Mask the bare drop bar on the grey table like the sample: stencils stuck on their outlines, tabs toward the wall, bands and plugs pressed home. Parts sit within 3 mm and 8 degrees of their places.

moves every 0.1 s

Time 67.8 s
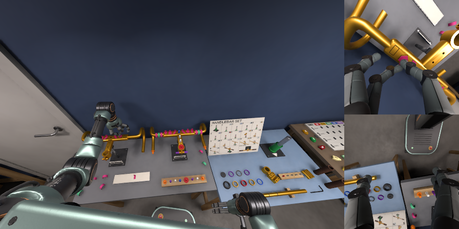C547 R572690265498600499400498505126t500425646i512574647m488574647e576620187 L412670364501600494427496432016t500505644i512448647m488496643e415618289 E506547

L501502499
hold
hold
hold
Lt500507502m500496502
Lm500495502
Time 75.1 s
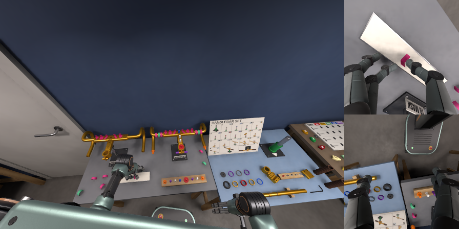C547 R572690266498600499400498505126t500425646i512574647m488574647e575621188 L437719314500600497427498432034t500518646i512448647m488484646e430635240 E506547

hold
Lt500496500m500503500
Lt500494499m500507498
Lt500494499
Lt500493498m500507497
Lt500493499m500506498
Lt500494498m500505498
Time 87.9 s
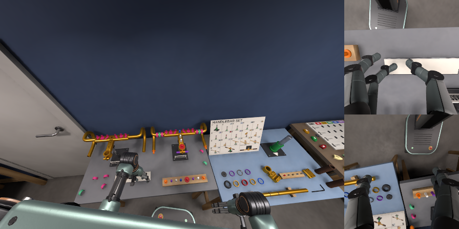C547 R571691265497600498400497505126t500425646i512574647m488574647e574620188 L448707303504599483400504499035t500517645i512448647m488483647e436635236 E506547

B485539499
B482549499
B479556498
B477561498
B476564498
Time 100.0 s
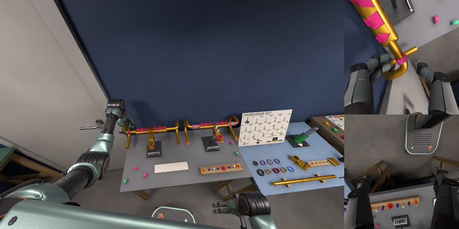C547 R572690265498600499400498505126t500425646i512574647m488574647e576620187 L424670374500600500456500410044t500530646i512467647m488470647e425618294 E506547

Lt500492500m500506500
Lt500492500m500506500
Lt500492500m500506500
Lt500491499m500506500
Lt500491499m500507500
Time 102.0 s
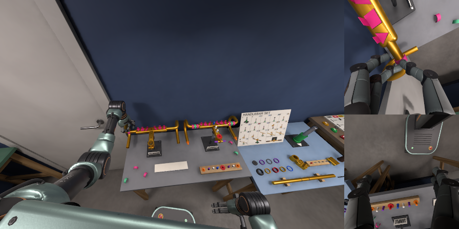C547 R572691267498600499400498505126t500425646i512574647m488574647e575621191 L423672376498600502456501410006t500504642i512467647m488495644e425618298 E506547

Lt500503506m500504500
hold
L501521501t500502501m500501500
L500508500499500499500t500501499m500500499
L499492496500500499500i500499500m500499499
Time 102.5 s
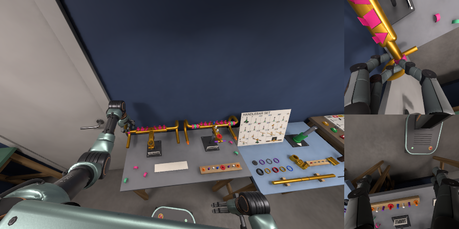C547 R572690267498600499400498505126t500425646i512574647m488574647e575621190 L423671375498600502456501410005t500503643i512467647m488495645e425618296 E506547

L498483479500501497500t500503500i500497500m500498500
L497481460501502494500t500514501i500492500m500487501
L497499445499504493500t500525502i500485500m500478502
L496517442498504492500t500524502i500488500m500478502
L496532446496503492500t500516501i500494500
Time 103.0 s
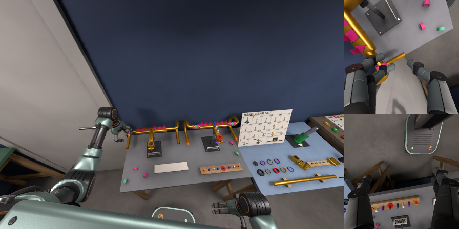C547 R572690265498600499400498505126t500425646i512574647m488574647e576620188 L423670355507600501452504412042t500525645i512455647m488476646e413625276 E506547

L496538452496503492500i500501500
L497541454496503492500t500503500i500505500m500497500
L497541454497502492500i500507500
L497540454497502493500t500501500i500507500m500499500
L497541451497502493500i500507500
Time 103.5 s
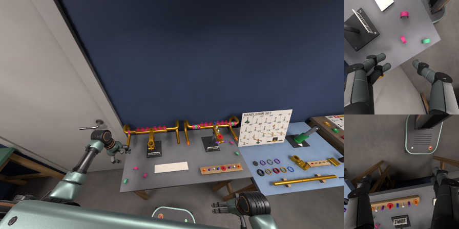C547 R573690265498600498400498505126t500425646i512574647m488574647e576620187 L421691330520598494449505414051t500532645i512459647m488469647e403625254 E506547

L497541452498502493500i500507500
L497540454499501493500i500507500
L497534462499501494500
L498527470499500495500
L499519479499500497500
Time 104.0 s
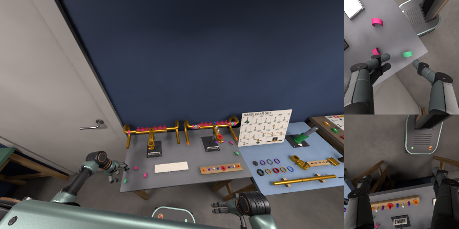C547 R573690266498600499400498505126t500425646i512574647m488574647e576621188 L420709309531595491448509415047t500533645i512468647m488469647e400624241 E506547

L500511486499500498500
L500505493
hold
hold
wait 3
L501500500
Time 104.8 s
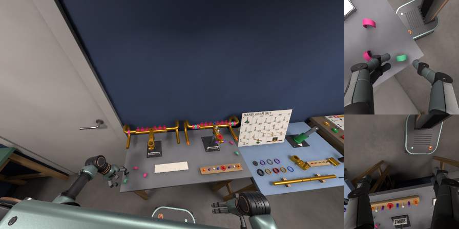C547 R573690266498600499400498505126t500425646i512574647m488574647e576621188 L420713306533594490448509415047t500533645i512468647m488469647e400624240 E506547

hold
hold
hold
L502506499
L505512498
L507517498
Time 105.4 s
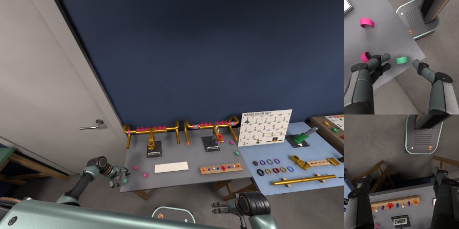C547 R573690266498600499400498505126t500425646i512574647m488574647e576621188 L421716305533594490448509415047t500533645i512468647m488469647e403625240 E506547

L506516498
L505512498
L503508499
hold
hold
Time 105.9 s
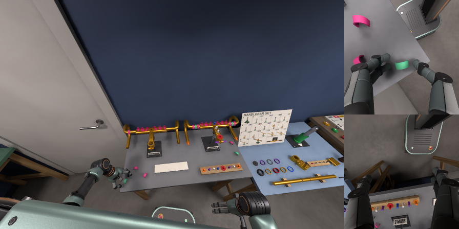C547 R573690266498600499400498505126t500425646i512574647m488574647e576621188 L423721305533594490448509415047t500533645i512468647m488469647e407628242 E506547

L500500499
L500500499
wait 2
Lt500498500i500492500m500505500
Lt500494501m500505501
Li500492500m500505501
Li500494500m500506500
Lm500507500
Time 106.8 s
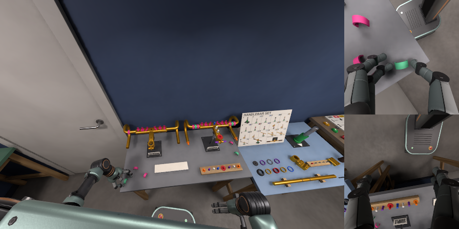C547 R572690266498600499400498505126t500425646i512574647m488574647e576621188 L423721305533594490448509415043t500528646i512459647m488474647e407628242 E506547

Lm500507499
Lm500505499
hold
L501500500501500500500m500502500
hold
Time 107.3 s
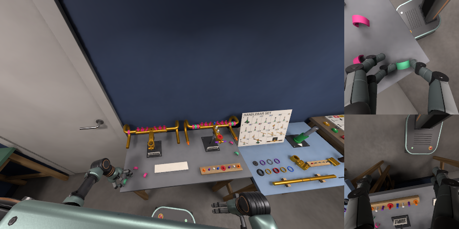C547 R572690266498600499400498505126t500425646i512574647m488574647e576621188 L423721305533594490448509415041t500527646i512457647m488481647e407628241 E506547

hold
hold
L500494500
L500484502
L500466511500498500500t500498500m500502499
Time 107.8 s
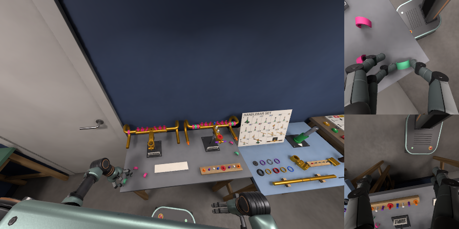C547 R572690266498600499400498505126t500425646i512574647m488574647e576621188 L423718305533594490448509415040t500527646i512457647m488481647e405627240 E506547

L502450522501496500500t500497501
L502444535501494499500t500496501m500503499
L503448542501493499500
L503452547501492499500
L503454549502492499500
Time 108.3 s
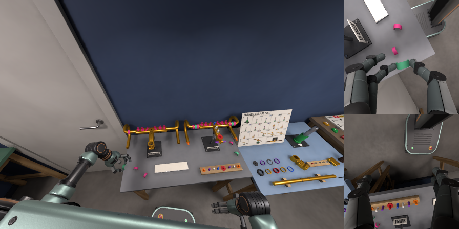C547 R573690266498600499400498505126t500425646i512574647m488574647e576621188 L424693323534594495457511410038t500525648i512457647m488482647e397622248 E506547

L503456550502491499500m500504499
L503457551502491499500
L503458554502491499500
L504463554502491499500
L505470557500490500500
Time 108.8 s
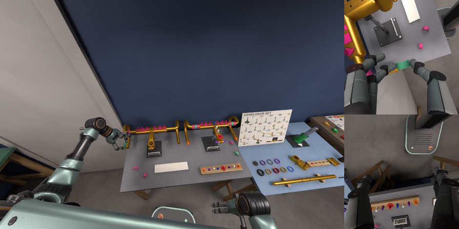C547 R573690266498600499400498505126t500425646i512574647m488574647e576621188 L425672350536593504472515405038t500525648i512457647m488482647e401621269 E506547

L506477558499490500500
L507489550498492501500
L506500537497495501500
L505504522497497501500
L503502512
